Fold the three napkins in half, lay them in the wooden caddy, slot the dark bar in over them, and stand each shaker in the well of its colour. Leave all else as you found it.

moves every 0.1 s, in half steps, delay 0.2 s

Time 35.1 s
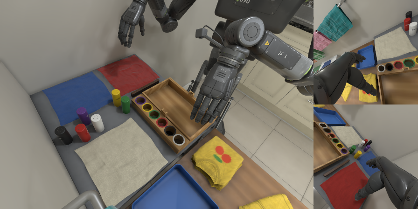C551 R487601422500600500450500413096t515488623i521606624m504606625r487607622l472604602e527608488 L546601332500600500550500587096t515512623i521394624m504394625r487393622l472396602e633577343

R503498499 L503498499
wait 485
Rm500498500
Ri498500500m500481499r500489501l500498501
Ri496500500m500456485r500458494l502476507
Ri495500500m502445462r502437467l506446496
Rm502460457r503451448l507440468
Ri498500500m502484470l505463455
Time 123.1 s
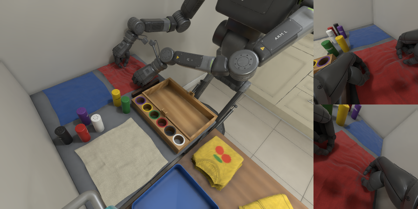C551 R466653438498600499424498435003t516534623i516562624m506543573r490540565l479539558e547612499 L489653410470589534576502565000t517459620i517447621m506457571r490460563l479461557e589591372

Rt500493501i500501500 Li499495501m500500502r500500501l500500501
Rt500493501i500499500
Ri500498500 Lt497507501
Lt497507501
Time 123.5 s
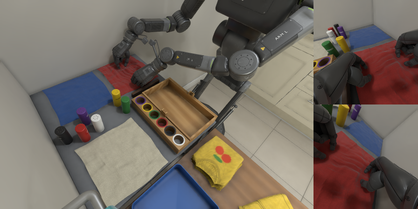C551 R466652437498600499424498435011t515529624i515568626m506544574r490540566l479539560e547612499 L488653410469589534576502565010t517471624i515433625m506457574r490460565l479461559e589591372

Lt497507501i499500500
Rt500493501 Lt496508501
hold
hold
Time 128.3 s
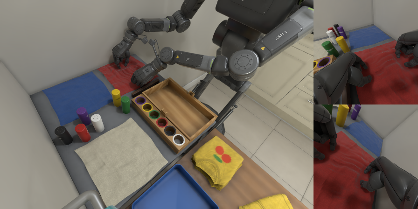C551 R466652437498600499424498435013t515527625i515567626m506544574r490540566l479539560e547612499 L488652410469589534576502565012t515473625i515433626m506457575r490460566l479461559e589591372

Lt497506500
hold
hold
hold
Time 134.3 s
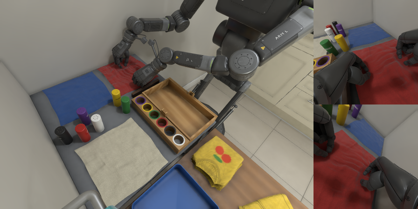C551 R466652438501600501424502435006t515530625i516559625m507544575r491540566l479539559e546612498 L489653410472589536576498565000t517460622i517447622m507457572r491460564l479461557e589591372

Rt501507498i501497499m500500499 Lt499506502i499493503
Rt502517495i502488496m500500497r499500498l500501498 Lt499500500i500500501m500500502r500500502l500500502
Rt502521492i503481492r500500497l501500497 Lt500490497i501509497m500500497r500500497l500500498
Rt501515495i502485495m500500497r500500497l501500497 Lt500486495i502512495r500500497l501500497
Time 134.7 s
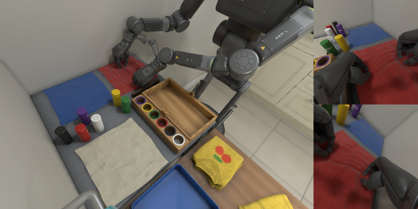C551 R466652438501600501424502435001t515535624i516558625m507544574r491540566l479539559e546612498 L489653410472589536576498565000t516461623i516444624m506457574r490460566l479461559e589590372

Rt501511496i502489496m500500497r500500497l501500497 Lt500491497i501508497m500500497r500500497
Rt501512496m500500497r500500497 Lt500493498i501506498m500500497r500500497l501499498
Rt502518493i503483492m500500497r500500497l500500498 Lt501486495i503514494m500500497l500500498
Rt502517493i503484492m500500497r500500497l500500498 Lt499505502i499497502m500500505r500500504l500500504
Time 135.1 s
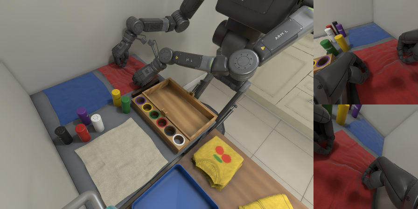C551 R466653438501600502424502435000t516541622i517553624m507544570r490540562l479539555e546612498 L489653410472589536576498565000t516457622i517447623m506457570r490460562l479461556e589590371

Rt501515494i502485493m500500497l500500498 Lt499499500i499502499m500500505r500500504l500501504
Rt501511496i499489495m500500497r500501498l500501498 Lt499506502i498496501r500500504
Rt502516493i499484492m500500497 Lt499500501i500501501m500500502l500500501
Rt504523488i501476487m500501498l500501499 Li500500502m500500501
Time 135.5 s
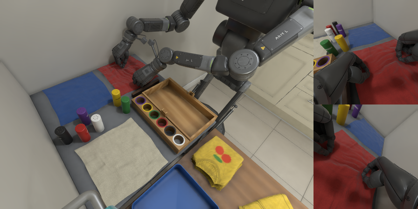C551 R466653438502600502424502435000t515544622i521550623m507544566r491540558l479539553e546612498 L489653410472589536576498565000t516458623i517446624m506457573r490460565l479461559e589590372

Rt505525487i503475486m500501498r499501499l500501499 Lt499499501i500502501
Rt507525487 Lt499498501i500504500
Rr499501499l500501499 Lt500493498i501509497m500500499r500499499l500500499
Rt509524488r500501499 Lt502480492i504522491m500500497r500500498l500500498
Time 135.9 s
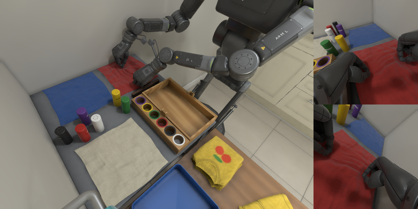C551 R466653438502600502424502435000t510545621i518549623m507545563r490541557l478541552e546612498 L489653410472589536576498565000t516459624i517447626m506457574r490460566l479461559e589590371

Lt503469484i507533482r500500497l501500497
Ri504476486r500501499 Lt503468483i507533481m500500497r500500497l501499497
Rt509524488 Li507532482m500500497r500500497
Ri504479487 Lm500500497r500500497l500500498
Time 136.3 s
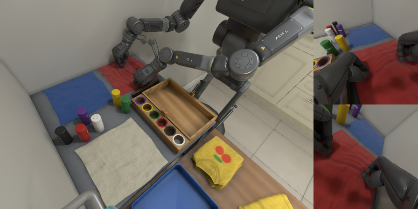C551 R466653438501600502424502435000t509546621i518549623m507545563r490542556l478542551e546612498 L489653410472589536576498565000t516457624i517449625m506457571r490460563l479461557e589590371

Rt509517491i503487492r500501500 Lm500500497r500500497l500500498
Rt506488506i497515507m499498512r500498510l501497509 Lt504470485i507531483m500500497r500500497l500500498
Rt506491506i498512507 Lt503471485i506530484m500500497l500499498
Ri498509505 L501498498t503473485i506529484m500500497r500499498l500499498
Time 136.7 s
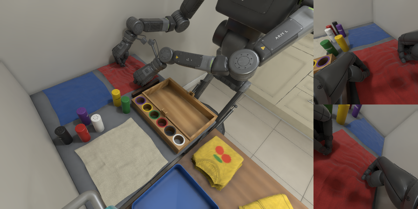C551 R466653438502600502424502435000t509552618i519540619m507545563r490543556l478542551e546612498 L489653410472589536576498565000t515457624i517449625m506457568r490460560l479460554e589590371

Rt507496504i499504503 Lt503474486i506527485m500499498
Rt507498503i499503501 Lt503473485i506528484r499499499l500499499
Ri499502501 Lt504471482i507529482m500499499r499499499l500499499
Rt508507499i501493497m500500499l500500499 Lt504472482m500499499
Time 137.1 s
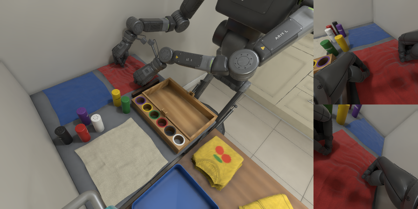C551 R466653438502600502424502435000t507549622i518545624m506543574r490541566l479539560e546612498 L489653410472589536576497565000t515458624i517449625m506456564r490459557l478459552e589590371

Rt510520492i504481490m501500497r500500497l500500498 Lt503480488i506521489m500499497r500499498l500499498
Rt511531484i506472482l501500497 Lt502489494i504512495r500499498
Rt512532484i506473482m500500497r500500497 Lt500498498i502503499m500499497r500499498l500499498
Rt511529485m500500497r500500497l501501497 Lt500502500i501498501m500500499r500498499l500500499
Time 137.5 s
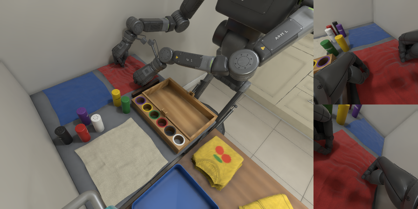C551 R466653438502600502424502435000t507550622i518541622m506545574r490541564l479539558e546612498 L489653410472589536576498565000t515458622i517449625m506455562r490458556l478458550e589590371

Rt511527486i504480486m500500497 Li497498501m500501503r500499502l501501502
Rm500500497r500500497l500500498 Lm500502505r500501504l501502504
Rm500500497r500501497l500500498 Lt500509501i499497501m500502513r500503511l501503510
Rm500500497l500500498 Lt500506501i499499500
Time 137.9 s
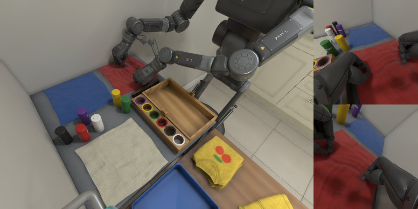C551 R466653438502600502424502435000t507554621i519537620m506547572r490541561l479540555e546612498 L489653410472589536576497565000t515460622i519447626m506455562r490457556l478458551e589590371

Rm500500497r500501497l500501498 Lt500505501i499500500
Rm500500497 Lt500502501
Rr500501498l500501499 Lt500501501i499502499
Rl500501499 Lt500500501
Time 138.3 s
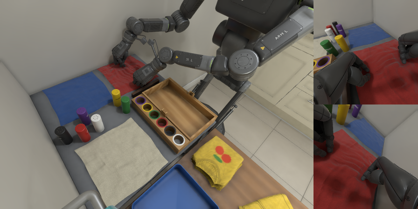C551 R466653438502600502424502435000t507555620i519537620m506549571r490542557l479540552e546612498 L488653410472589536576498565000t514466623i518446626m506457574r490460566l479461560e589590371

Rr499501499l500501499 Lt501493498i501512496m500500499r500500499l500500499
Rl500501499 Lt502483493i504521490m500500497r500500497l500500497
Lt504473487i506529483l501500497
Rr500501500 L502498501t504473487i506527483m500500497r500500497l501499497
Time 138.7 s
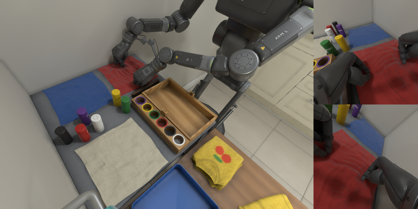C551 R466653438502600502424502435000t507555620i519537620m506550570r490542556l478541551e546612498 L489653410472589536576497565000t515464623i517453624m506457574r490460565l478461559e589590371

Rt511520490i503484489r500500501l501500501 Li506526484m500500497r500500497l501499498
Rt512525487i504481486 Lm500500497r500500497l501500498
Rr500501500 Lt506474488m500500497r500500497l500500498
Ri504481487r500501499l500500499 Lt505479491i505521488m500500497r500499497l500500498
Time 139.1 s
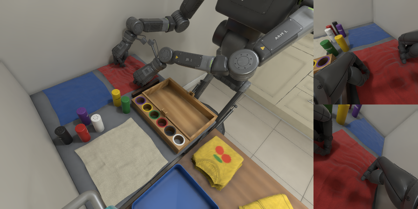C551 R466653438502600502424502435000t507555620i519536620m506550570r490543556l478542551e546612498 L488653410472589536576498565000t513462622i518455623m506457569r490460561l479460555e589590371

Lt502502502i499493502m500500506r500500506l500501505
Lt502501502i500492502
Li500493502
Lt501499501i500497501
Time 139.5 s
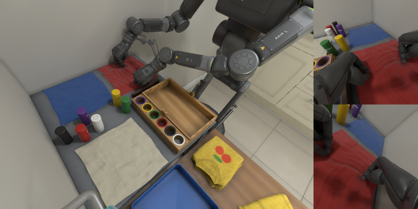C551 R466653438502600502424502435000t507555621i519537620m506550570r490543556l478542551e546612498 L488653410472589536576498565000t513463623i517451625m506457571r490460563l479461557e589590371

Li500500501
Lt501498500
Lt501497500
Li500501499
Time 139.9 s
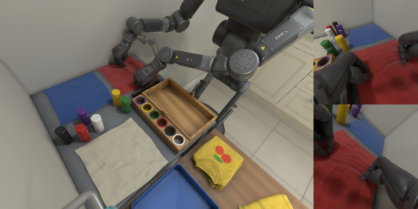C551 R466653438502600502424502435000t507555621i519537620m506550570r490543556l478542550e546612498 L489652410472589536576497565000t514462624i517446626m506457574r490460566l479461559e589590371

Lt501497500
Lt501496500
Lt501494498i500505498
Lt502491497i501507497m500500498r500500498l500499499
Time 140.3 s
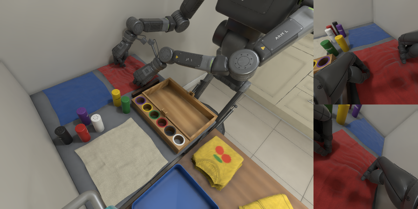C551 R466653438502600502424502435000t507555621i519537620m506550570r490543556l478542550e546612498 L489652410472589536576497565000t514461624i518450625m506457574r490460566l479461559e589590371

Lt502490496i501507497m500500497r500500497l500500498
Lt502487495i502509496m500500497r500500497l501500497
Lt502491497i501504498m500500497r500500497l501499497
Lt501497499i500498501m500500497r500500497l501499497
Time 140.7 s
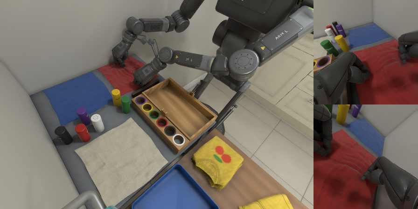C551 R466653438502600502424502435000t507555621i519537620m506550570r490543556l478542550e546612498 L489652410472589536576497565000t514462624i518452624m506456572r490460564l479461558e589590371

Lm500500497r500500497
Lr500499499l500500499
Lt501489496i501509496m500499500
Lt503477489i504522488m500499500
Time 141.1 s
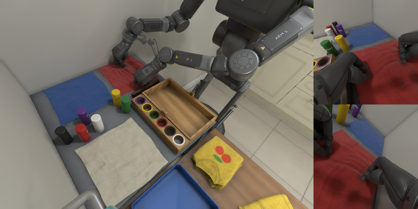C551 R466653438502600502424502435000t507555621i519536620m506550570r490543556l478542550e546612498 L489652410472589536576497565000t514462624i518450625m506456568r490460560l479460555e589590371

Lt505469484i506529482m500499498r499499498l500499499
Lt504479490i504520490m500500497l500499498
Lt504488495i504510495m500500497r500499497
Lt503498498i502501499m500500497r500499497l500499498
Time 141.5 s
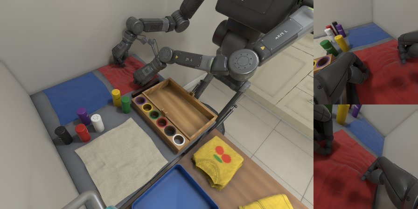C551 R466653438502600502424502435000t507555621i519536620m506550570r490543556l478542550e546612498 L488652411472589536576497565000t511458622i517452624m506455567r490459559l479459554e588590371

Lt502502500i499498500m500500497l500499498
Li496495502m501500500r500499500l500500499
Lt502503501m500500503r500500502l501501502
Lr500501503
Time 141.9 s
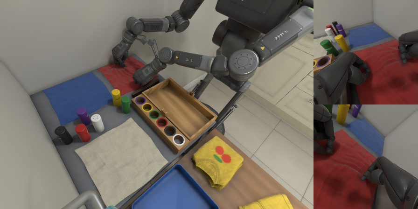C551 R466653438502600502424502435000t507555621i519536619m506550570r490543556l478542550e546612498 L488653410472589536576497565000t511457621i520451624m506455563r490458556l478458551e589590371

Lm500501503l501501502
Lr500501502l500500502
Ll500500501
Lm500500501l500500501
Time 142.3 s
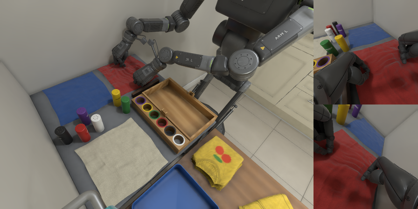C551 R466653438502600502424502435000t506555621i519536619m506550570r490543556l478542550e546612498 L489653410472589536576498565000t512459622i519449625m507456567r490459559l479460554e589590371

Li500501499
hold
Lt502500501
Li499501500
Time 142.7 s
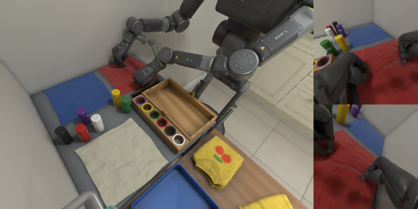C551 R466653438502600502424502435000t506555621i519536619m506550570r490543556l478542550e546612498 L489653410472589536576497565000t512460622i519449625m507456568r490459560l478460555e589590371

Lt502498500i500503499
Li500503499m500500498r500499498l500500499
Lt502499500i500502499m500500499r500499499
Rt508491503i498515506l500500501
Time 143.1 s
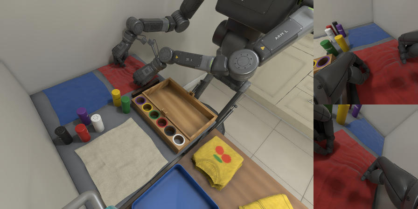C551 R466653438502600502424502435000t506555621i519536619m506550570r490543556l478542550e546612498 L489653410472589536576497565000t513459622i519449625m507456568r490459560l478460555e589590371

Rt508487503i498516506m500496501r500498504l501499504 Lm500500501r500500501l501500501
Rt510521489i504483489m500497500r500498503l501499503
Rt511528486i506475484m500499499r500500501l501500501
Rm500500497r500501498l500501498
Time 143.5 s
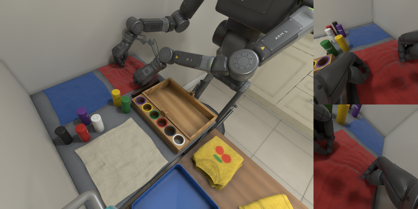C551 R466653438502600502424502435000t508551621i519542622m506547570r490542558l478541553e546612498 L489653410472589536576497565000t513459622i519449625m507456567r490458560l479460554e589590371

Rt511525488i504481487m500500497
Rr500501498
Rl500500499
Rt508489504i497515507m500497500r500499503l501499502
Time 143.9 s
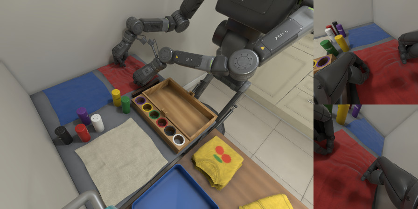C551 R466653438502600502424502435000t507555621i520535619m506549569r490543557l478542552e546612498 L489653410472589536576497565000t513459622i519449625m507456568r490458560l479460555e589590371

Rm500495502r500498506l501498505
Rt512526487i505480486m500497500r500499503l501499503
Rt512530485i506475483m500499498r500500499l500500499
Ri505478485
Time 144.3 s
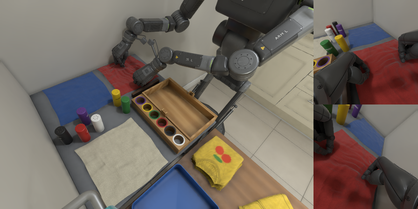C551 R466653438501600502424502435000t507551622i518541621m506546571r490541561l479540555e546612498 L489653410472589536576497565000t513459622i519449625m507456568r490458560l479460555e589590371

Rt511527486i504482487m500500497r500501497l500501498
Ri504482488l500501498
Rm500500497r500501498
Rl500501499
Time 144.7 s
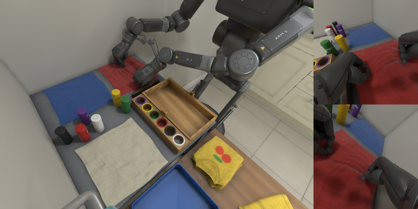C551 R466653438502600502424502435000t507554621i520535619m506548569r490542558l478541553e546612498 L489653410472589536576497565000t513459622i519449625m507456568r490458560l479460555e589590371

Ri504481486
hold
Ri504482487
hold
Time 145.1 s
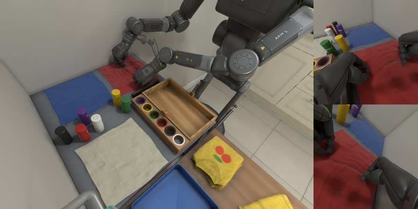C551 R466653438502600502424502435000t506554621i520535619m506550569r490543556l478542551e546612498 L489653410472589536576497565000t513459622i519449625m507456568r490458560l479460555e589590371

Rt509489504i497517507m501497500r500499501l501499501
Rm501496502r500498504l501498504
Rt512527486i505479485m500496501
Rm500499498r500500501l500500501
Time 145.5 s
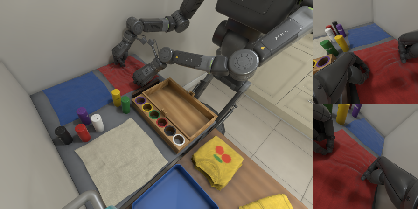C551 R466653438501600502424502435000t507552622i519540621m506548569r490542557l478541552e546612498 L489653410472589536576497565000t513459622i519449625m507456568r490458560l479460555e589590371

Ri505478485r500501498l500501498
Ri504482487m500500497
Ri504483488m500500498r499501498l500501498
Rr499501498
